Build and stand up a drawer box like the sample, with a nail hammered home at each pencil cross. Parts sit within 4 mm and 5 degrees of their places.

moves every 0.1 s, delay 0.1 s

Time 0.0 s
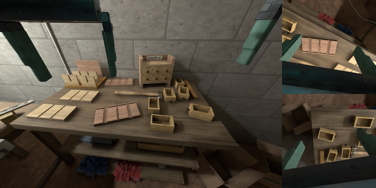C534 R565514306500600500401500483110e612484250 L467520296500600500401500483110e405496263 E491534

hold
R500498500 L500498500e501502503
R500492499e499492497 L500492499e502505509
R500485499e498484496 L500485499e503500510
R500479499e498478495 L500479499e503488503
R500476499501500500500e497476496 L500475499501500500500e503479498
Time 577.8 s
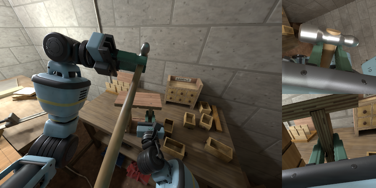C534 R509588342507498600600501493018e564626253 L499522318598515487506416447025e428581290 E496535

L491512510482502498500
L490512512482502498500
L488514514481501497500
L487516515482500497500
L486517516482499497500
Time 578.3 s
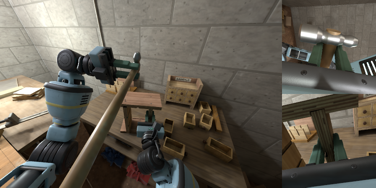C534 R509588342507498600600501493018e564626253 L493530324598505481500402479025e427587287 E496535

L485517516482499496500
L486518516483500496500
L489521513486500497500
L492525510490500498500
L495524505494500499500
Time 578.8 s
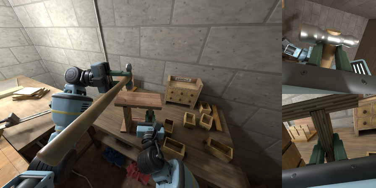C534 R509588342507498600600501493018e564626253 L486541332598493482494401509025e425594283 E496535

L498519501
L500511500
hold
hold
hold
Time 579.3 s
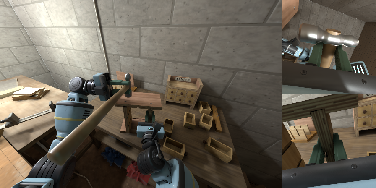C534 R509588342507498600600501493018e564626253 L485548333598492482494401512025e425597281 E496535

L490496500500503502500
L479492501500506503500
L475491503499507503500
L479493502499506503500
L487495501500504502500
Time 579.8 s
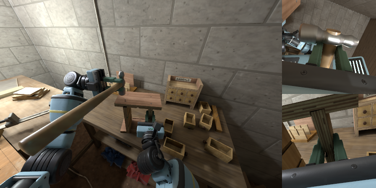C534 R509588342507498600600501493018e564626253 L476545334596496473500401513025e421590285 E496535

hold
hold
L501499500
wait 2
L502474500
L503462499
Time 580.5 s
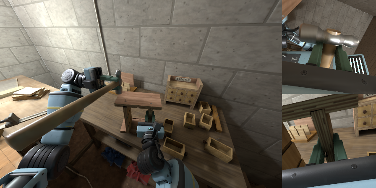C534 R509588342507498600600501493018e564626253 L475544334596497471501401513025e420586286 E496535

L499520499
L492598501
L493564501
L503449500499500500500e499475515
L509428501
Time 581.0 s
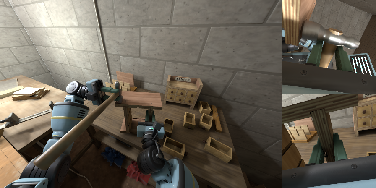C534 R509588342508498600600501492018e564626254 L474555334596495471499401512025e421591284 E496534

L501509499
L493588501
L496522501
L506422500
L506451501
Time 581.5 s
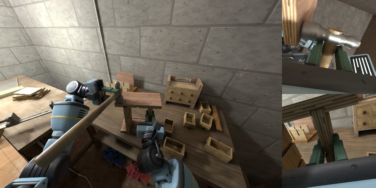C534 R509588342508498600600501492018e564626254 L475551334596496472500401513025e421588286 E496534

L497556500500500501500e494527482
L492578502e494540475
L499475500e500489507
L509421501e503457526
L504485499e500492504
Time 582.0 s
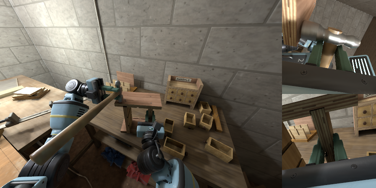C534 R509588342508498600600501493018e564626253 L475545334596497472500401512025e421586287 E496535

L494583500e496540474
L492563501
L500474500
L506461503
L504473500
